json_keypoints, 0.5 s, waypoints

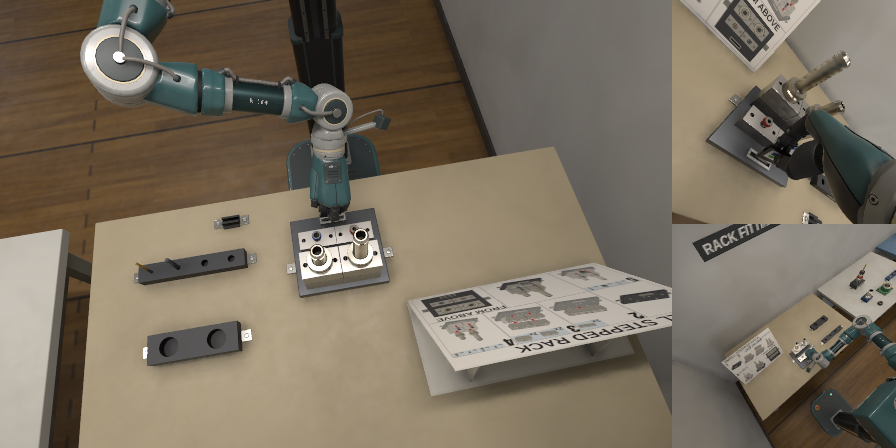R 472 -26 103, 0 -17 -98, 100 2 0, 1, tips 15 37 124, 24 52 126, 7 54 125, -10 43 56, -22 42 51. Base. Camera 824 -29 869, -38 0 -93, 14 99 -5
{"arm": {"points": [472.3, -4.9, 221.2, 461.9, -26.0, 103.0, 482.7, -25.6, 103.0], "thumb": [15.1, 37.0, 124.1], "index": [24.4, 52.0, 125.7], "middle": [6.9, 53.8, 125.0], "ring": [-10.1, 42.5, 56.0], "little": [-21.8, 41.7, 51.3]}, "base": [0.0, 0.0, 0.000]}

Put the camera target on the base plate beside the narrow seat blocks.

{"arm": {"points": [464.9, -2.6, 210.5, 459.1, -22.9, 92.0, 479.0, -23.9, 92.9], "thumb": [17.3, 53.6, 117.9], "index": [21.4, 42.9, 122.3], "middle": [6.0, 46.8, 121.8], "ring": [-10.3, 42.8, 55.6], "little": [-21.1, 40.8, 52.1]}, "base": [0.1, 0.1, 0.000]}
